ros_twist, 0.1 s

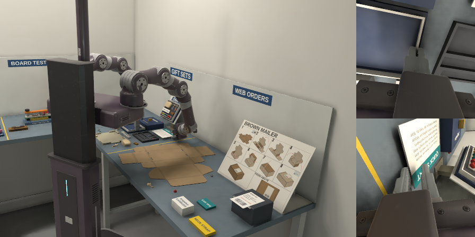R 569 -132 27, 43 74 -51, 25 45 86, 22. L 535 129 26, 0 0 -100, -49 -87 0, 2. Base. Camera -1155 -1071 742, 85 45 -29, 48 -88 4

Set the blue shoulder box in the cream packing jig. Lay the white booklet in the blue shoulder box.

right_twist: {linear: {x: -0.005, y: -0.010, z: 0.003}, angular: {x: 0.00, y: 0.00, z: 0.00}}
right_gripper: {position: 0.000}
left_twist: {linear: {x: 0.000, y: 0.000, z: 0.000}, angular: {x: 0.00, y: 0.00, z: 0.00}}
left_gripper: {position: 0.000}
cmd_vel: {linear: {x: 0.000, y: 0.000}, angular: {z: 0.00}}
